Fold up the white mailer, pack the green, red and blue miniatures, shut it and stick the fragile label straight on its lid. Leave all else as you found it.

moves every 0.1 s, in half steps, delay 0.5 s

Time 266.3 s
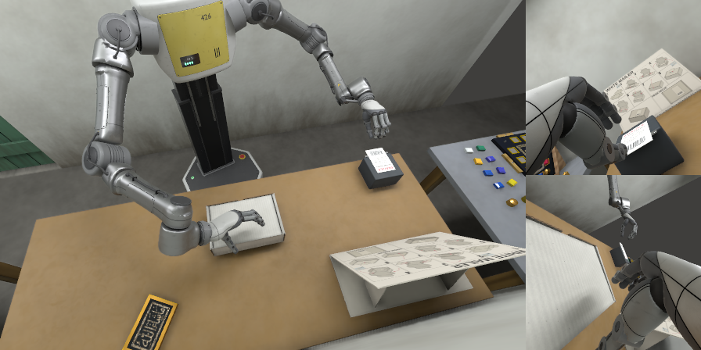C557 R484691320552584487563473572099t509493634i525608636m507608635r489609631e380651364 L610688422515568429485573567030t515473634i525426635m507426636r489425631e557657548

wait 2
L497502500
L499524494
L499546487500500497500
L503550475
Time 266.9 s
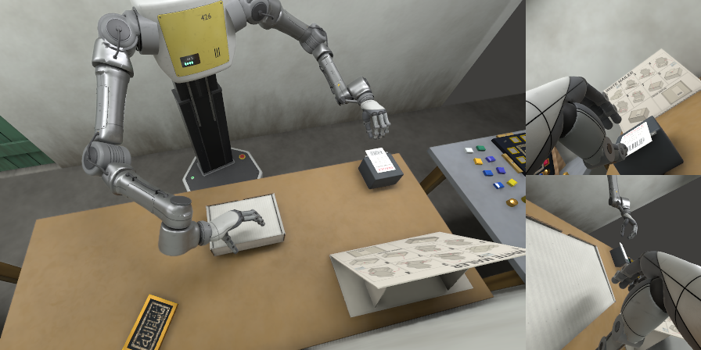C557 R484691320552584487563473572099t509493634i525608636m507608635r489609631e380651364 L610688422515568429485573567030t515473634i525426635m507426636r489425631e557657548

L504540466
L505520465
L505506469
L502498484
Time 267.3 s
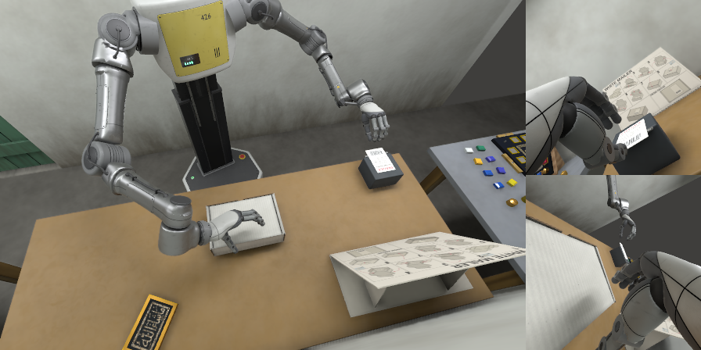C557 R484691320552584487563473572099t509493634i525608636m507608635r489609631e380651364 L610692421515568429485573567030t515473634i525426635m507426636r489425631e556659547

hold
hold
L497496500t500498500i500502500m500502500r500502500
Lt501495500i500505500m500506500r500505500
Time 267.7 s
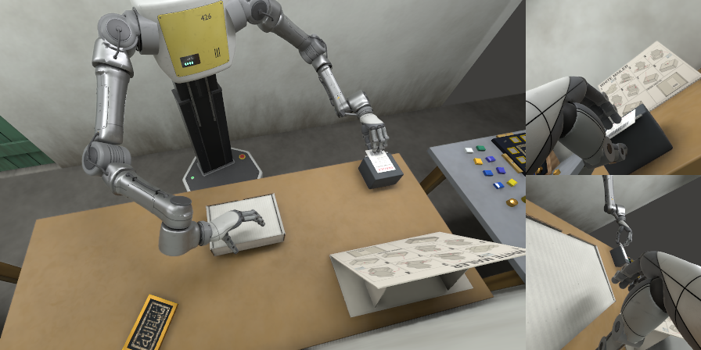C557 R484691320552584487563473572099t509493634i525608636m507608635r489609631e380651364 L612700413515568428486573566030t515473634i525426635m507426636r489425631e556664538

Li500505500
Lt501495500i500505500m500506500r500505500
Lt501496500i500505500m500506500r500505500
Lt501496500i500505500m500506500r500505500
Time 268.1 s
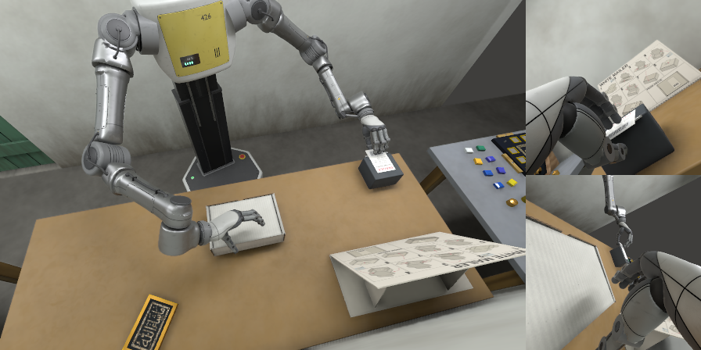C557 R484691320552584487563473572099t509493634i525608636m507608635r489609631e380651364 L612700412516568428486573567030t515473634i525426635m507426636r489425631e557665536

Lt501496500i500505500m500506500r500505500
Lt501496500i500505500m500501500r500505500
Lt501496500i500505500r500505500
Lt501496500i500506500r500505500
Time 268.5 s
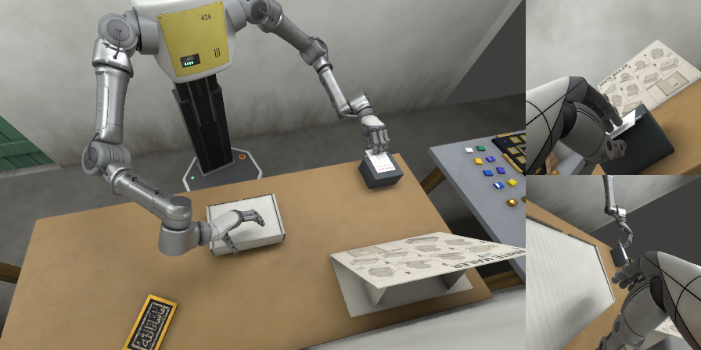C557 R484691320552584487563473572099t509493634i525608636m507608635r489609631e380651364 L612700412516568428486573567018t516467634i525432635m507433636r489431631e557665536

Lt500498499i499502499m500504499r500506500
Lt500494498i499504498
Lt501489496i498506497m500505498
Lt501491497i499505498r500502499
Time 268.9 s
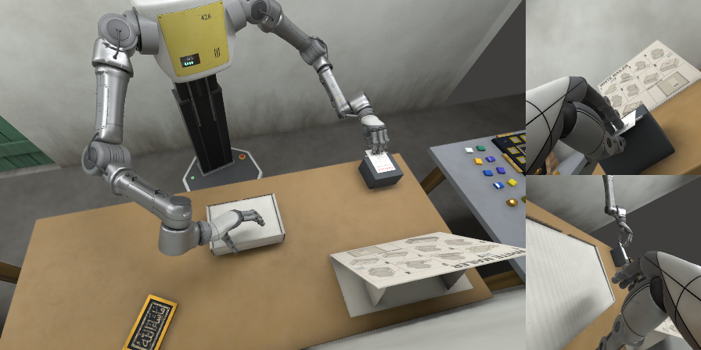C557 R484691320552584487563473572099t509493634i525608636m507608635r489609631e380651364 L612699412516568428486573567010t516463634i525438636m507436636r489437631e557665536

Lt501491497i499505498m500505498r500503499
Lt500492498
Lt500492498i499506498m499505498
Lt500492498
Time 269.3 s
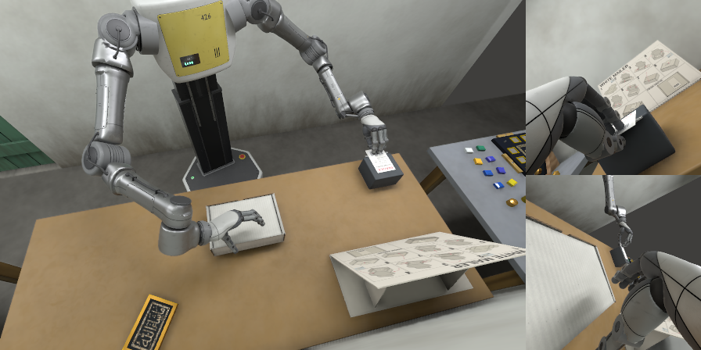C557 R484691320552584487563473572099t509493634i525608636m507608635r489609631e380651364 L612699412516568428486573566007t517462634i525439635m507437636r489443632e557665536

Lt500492497
L497500500t500492497r500504498
L497488500t500492497
L497474500t500493498
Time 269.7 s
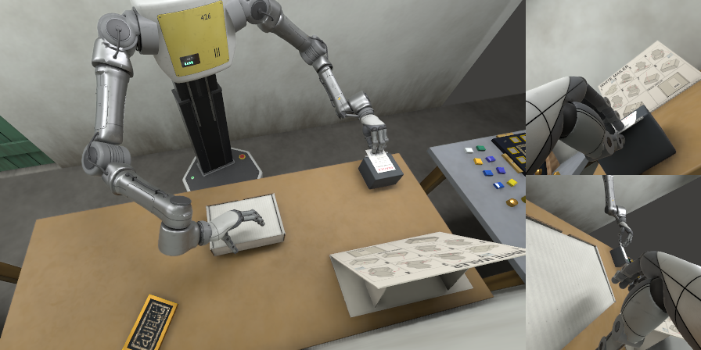C557 R484691320552584487563473572099t509493634i525608636m507608635r489609631e380651364 L612699412516568428486574566004t517460633i525440635m507438636r489443632e557665536

L497460498t499494498
L498452496t499495499
L499444492t499495499r500499500
L500438490t498496499m500502499
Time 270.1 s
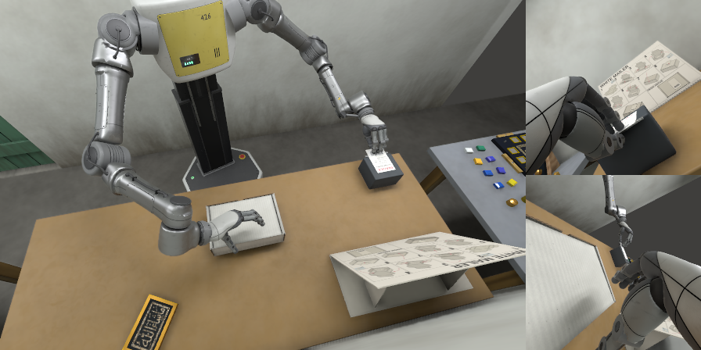C557 R484691320552584487563473572099t509493634i525608636m507608635r489609631e380651364 L612699412516568428486574566003t517459633i524440635m506439635r489443632e557665536

L500426493t498496499i500504499m500503499
L500420497t498496499
L497446500t498496499
L496478502t498495498m500503499
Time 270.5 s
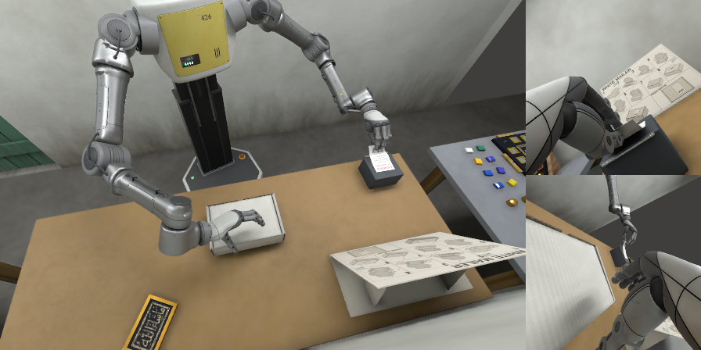C557 R484691320552584487563473572099t509493634i525608636m507608635r489609631e380651364 L612691411516568429486573567000t518456632i524443634m506442634r489446630e559661538

Lt498495498r500499500
Lt498495498
Lt498495499m500503499
Lt498495499
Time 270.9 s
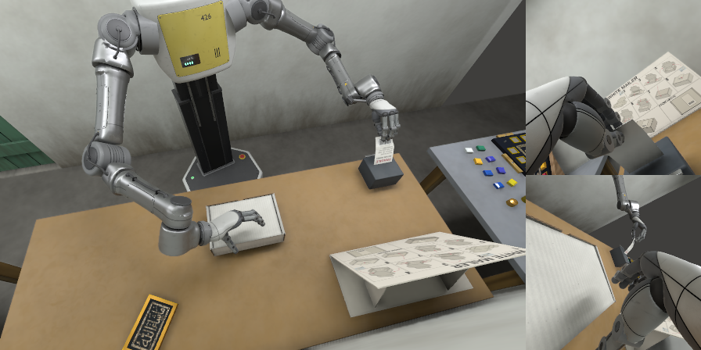C557 R484691320552584487563473572099t509493634i525608636m507608635r489609631e380651364 L613675409516568429486573567000t518456633i525443635m506442634r489445630e563654540

Lt497495498 B499498496
Lt497494498i499505498m500504498 B497493483
Lt497494498 B495486465
Lt497494498 B492480450
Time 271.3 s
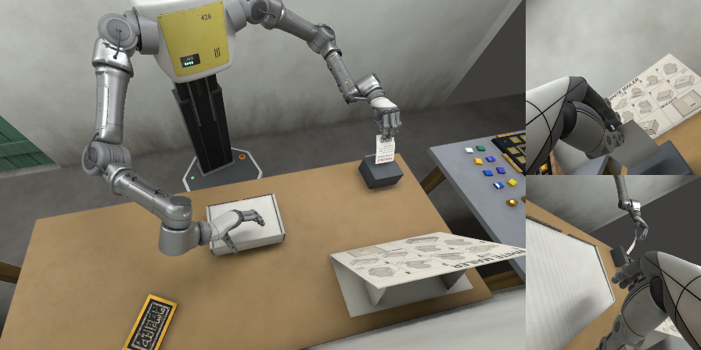C557 R484691320552584487563473572099t509493634i525608636m507608635r489609631e380651364 L612675410516568428486573567000t518456633i525443635m506443634r489444630e564653540

Lt497494498i499504499 B490476442
Lt497494498 B490475438
Lt497494498 B491476442
Lt497494498 B492480451
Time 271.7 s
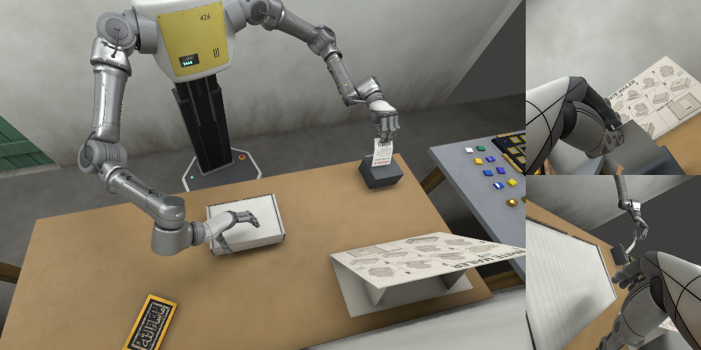C557 R477690318551585485566473570099t509493634i525608636m507608635r489609631e375651365 L608675403513568428488573567000t518456633i525443635m506443635r489444630e563653537

Lt497494498 B494486466
Lt497494498 B497494483
Lt497494498
Lt497494498m500504498
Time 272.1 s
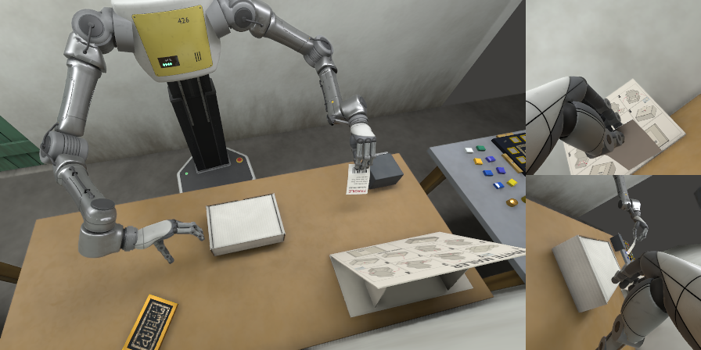C557 R431691310548584476577472557099t509493634i525608636m507608635r489609631e344651375 L576674371500568427501573568000t518456633i524443635m506443634r489444630e558653513

Lt496494498
Lt496494498
Lt496494498
Lt496494498
